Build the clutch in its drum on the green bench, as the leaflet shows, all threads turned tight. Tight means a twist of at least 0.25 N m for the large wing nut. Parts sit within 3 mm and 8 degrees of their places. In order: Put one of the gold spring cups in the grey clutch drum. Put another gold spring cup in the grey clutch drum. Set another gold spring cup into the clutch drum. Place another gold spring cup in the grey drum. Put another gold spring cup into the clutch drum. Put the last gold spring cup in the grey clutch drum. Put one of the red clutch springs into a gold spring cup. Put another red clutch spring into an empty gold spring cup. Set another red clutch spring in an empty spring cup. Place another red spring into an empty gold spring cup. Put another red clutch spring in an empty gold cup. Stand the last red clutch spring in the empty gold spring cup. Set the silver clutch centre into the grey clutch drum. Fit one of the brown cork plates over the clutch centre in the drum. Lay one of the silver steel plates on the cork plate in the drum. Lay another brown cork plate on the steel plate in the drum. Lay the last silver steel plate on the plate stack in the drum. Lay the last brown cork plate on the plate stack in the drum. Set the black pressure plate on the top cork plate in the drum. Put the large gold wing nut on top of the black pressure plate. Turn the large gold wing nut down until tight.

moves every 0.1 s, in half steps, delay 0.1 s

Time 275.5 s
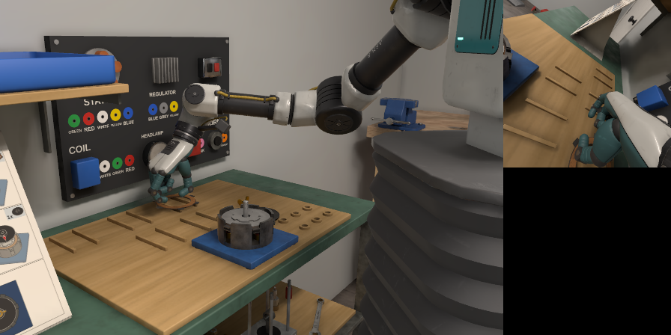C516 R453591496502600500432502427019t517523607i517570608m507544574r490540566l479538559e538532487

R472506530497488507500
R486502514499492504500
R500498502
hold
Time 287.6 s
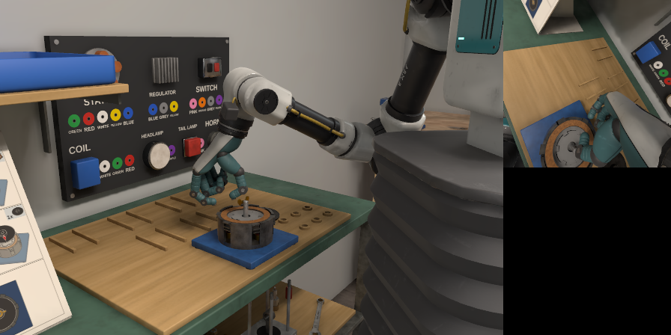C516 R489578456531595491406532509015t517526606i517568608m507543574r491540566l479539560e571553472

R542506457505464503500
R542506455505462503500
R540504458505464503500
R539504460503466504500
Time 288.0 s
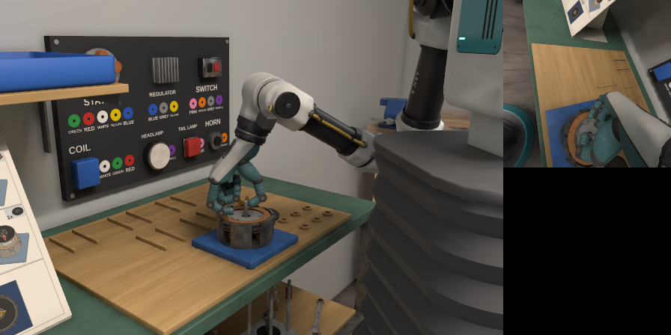C516 R498579448529596503406529484015t517526606i517568608m507543574r491540566l479539560e579558459

R530504469502474502500
R521506479502482502500
R510512488
R503518493
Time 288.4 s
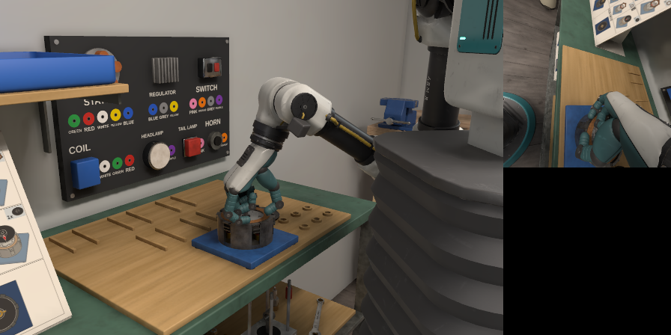C516 R504581442526596509409528469015t517526606i517568608m507543574r491540566l479539560e584560451

R500514500500500498500
hold
R502498502
R504498499
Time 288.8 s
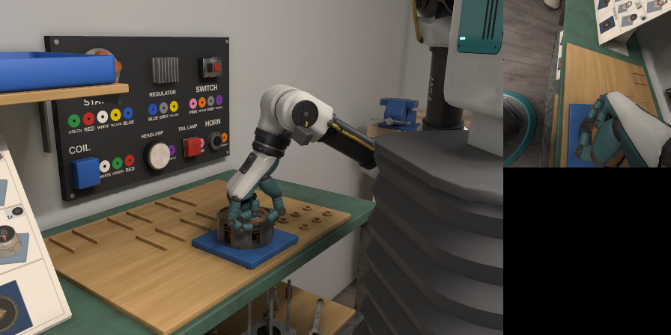C516 R504583443527596509409528468015t517526606i517568608m507543574r491540566l479539560e585559452

R504498499
hold
hold
R499496496
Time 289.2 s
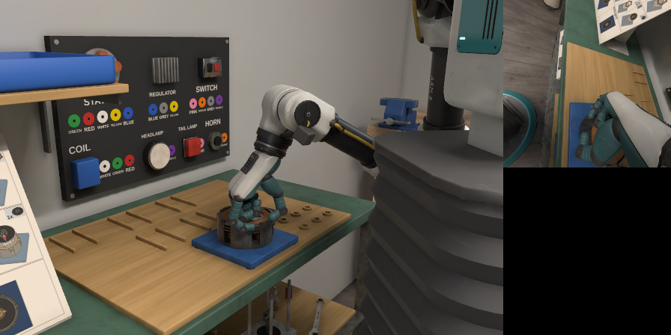C516 R505583443527596509409528468015t517526606i517568608m507543574r491540566l479539560e586559453

R497496492
R495498491
R497498492
hold
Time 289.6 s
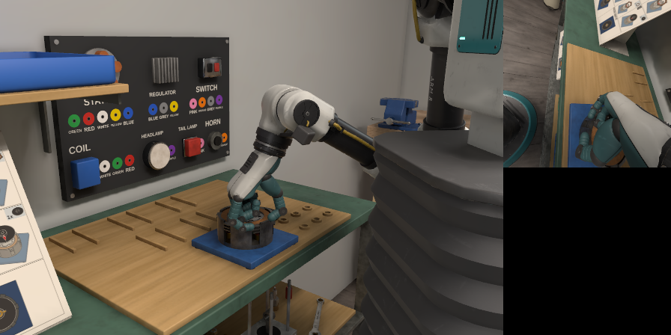C516 R504583442527596509409528468015t517526606i517568608m507543574r491540566l479539560e585560451

hold
hold
hold
R498486498
R496472501500498500500
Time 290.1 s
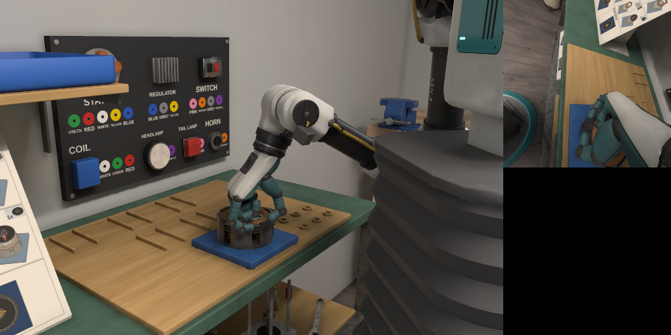C516 R504582442527596509409528468015t517526606i517568608m507543574r491540566l479539560e585560451

R486470512500496500500
R474474526500492500500
R462470542502488498500
R453466553502486498500
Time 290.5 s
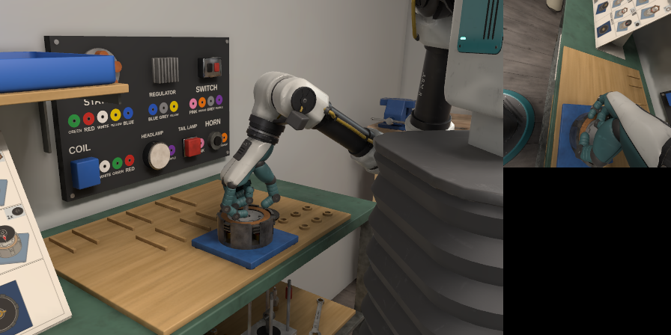C516 R500576448527596511412529463015t517526606i517568608m507543574r491540566l479539560e578555468

R444462561500484498500
R441458563499482496500
R448460556500484498500
R460470540500488500500
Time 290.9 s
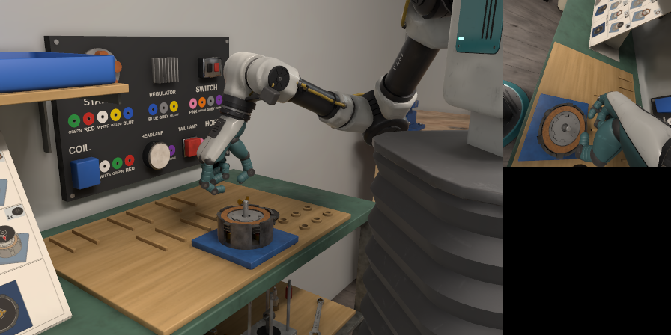C516 R488569462527595515417531453015t517526606i517568608m507543574r491540566l479539560e566536494

R477482524500492500500
R491492507
R498496498
hold
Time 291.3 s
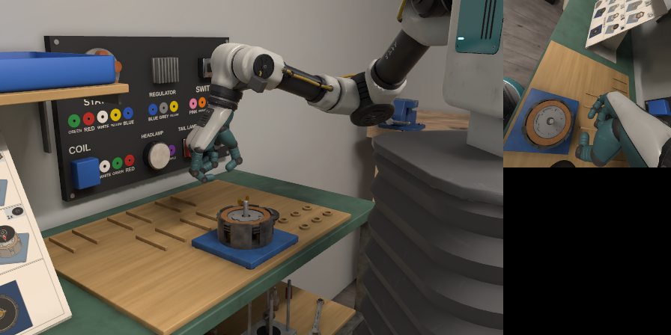C516 R485567465527595516419531450015t517526606i517568608m507543574r491540566l479539560e563532498

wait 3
R500500498
hold
hold
R499498496
hold
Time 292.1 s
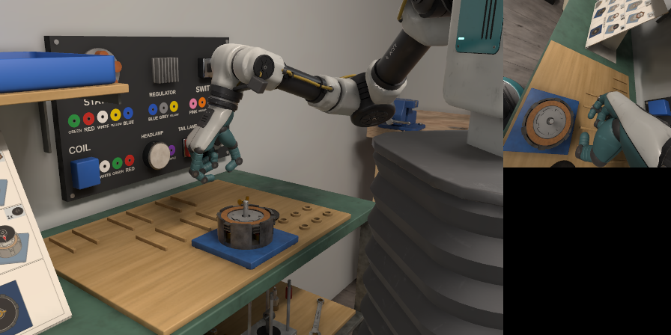C516 R485567465527595516419531450015t517526606i517568608m507543574r491540566l479539560e563532498

Ri500500501
Rt500497506i499505508m499500507
Rt501485515i501518516m498505525
Rt501473517i504530515m498530545
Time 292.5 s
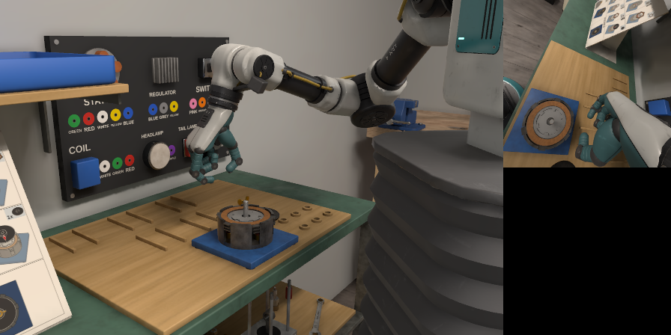C516 R485567465527595516419531450024t518521614i517576618m504543584r491540566l479539560e563532497

Rt498468510i503529507m501552541
Rt498477502i503514501m503553525
Rt497489498i503505499m500535505
Rt499496499i503501500m500517500
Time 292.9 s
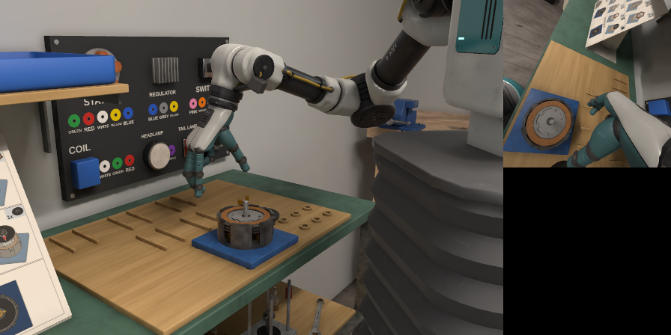C516 R485567465527595516419531450096t516489623i522604625m507599626r491540566l479539560e563532497

hold
hold
R500496498502498500500t500503501i500499501m500499500
R497494505500490500500t500512502i500488501m500488500
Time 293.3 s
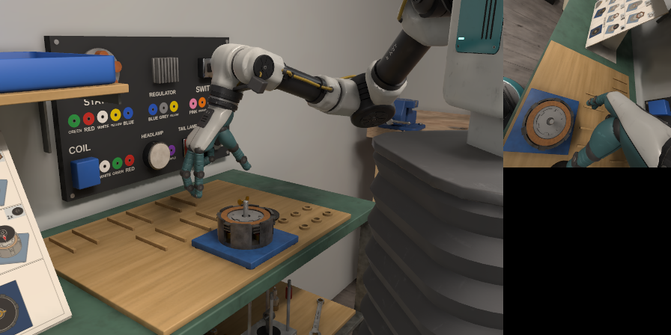C516 R485567465527595516419531450096t515488623i523605625m506606625r491540566l479539560e563532497

R492490513496480503500t500511501i500487501
R489486524494472503500t500512500i500488500m500489500
R488482528495466505500t499509500i500490500m500488500
R486482528495462505500t499512500i500489500m500488500
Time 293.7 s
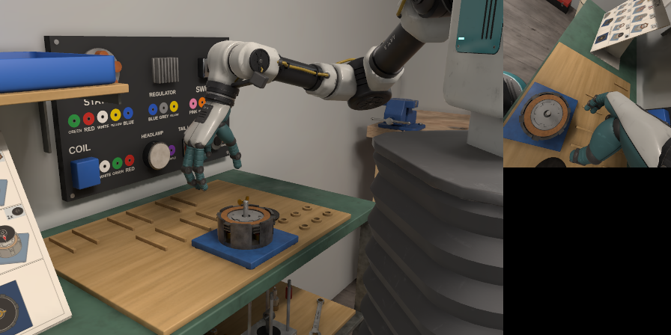C516 R483564470521596518430528434071t515503625i523588626m506591626r491540566l479539560e562519506

R486482528495462505500t500513500i500489500m500488500
R486482528493462505500t500510500i500496500m500495500
R486482528492462503500t500503500i500496500m500495500
R486482530494462503500t500502500m500496500
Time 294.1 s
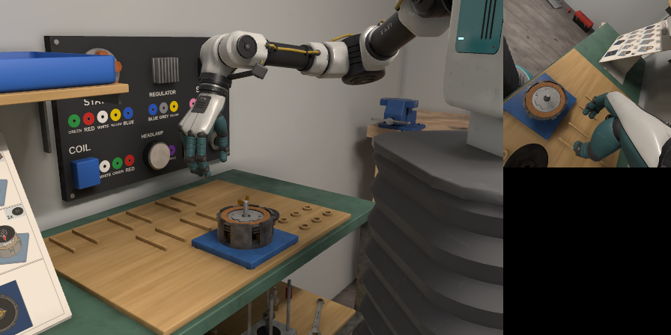C516 R479561477513597518451522416049t515515625i523579626m506580626r491540566l479539560e559511510

R488484528495462505500m500498500
R496488527495462505500t501507499i500496499m500496499r500501499l500500498
R504496526494460503500t500502500i500498500m500498500r499500500l501500500
R514504524494460501500i501500500m500499500
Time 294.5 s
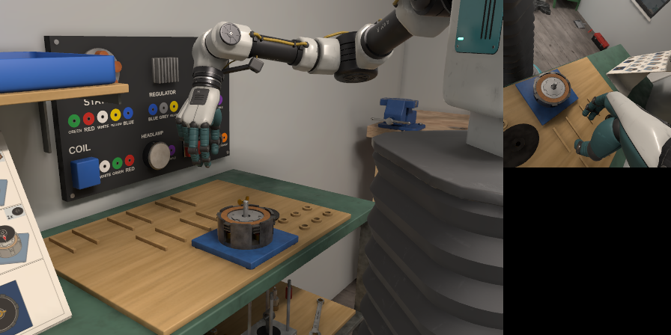C516 R478560483505599516477517404040t515519624i523575625m506575625r490540565l479539559e556510509

R523512521492462499500t500498500i500501500m500501500r500500501l500500501
R533518519494462499500t500499500i500501500
R541526516494462499500
R546530513494462499500
